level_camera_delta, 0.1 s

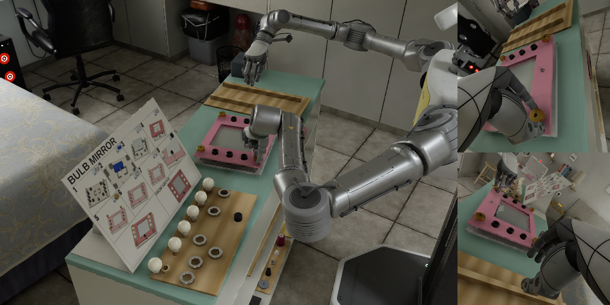R 93 792 1571, -11 98 -14, -57 -18 -80, 36, tips 14 25 134, 26 77 135, 7 77 135, -11 43 72. L 88 861 1165, -1 100 -2, 21 -2 -98, 11, tips 15 -32 134, 16 -69 135, 7 -48 68, -11 -47 61. Base. Camera 1740, 0 59 81, 100 1 0

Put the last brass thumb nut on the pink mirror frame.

R500500500500500500501t500500500i500501500m500500500r500500500 L499501500500558498489t503490497i502510497m500500500r500500500 B500500500
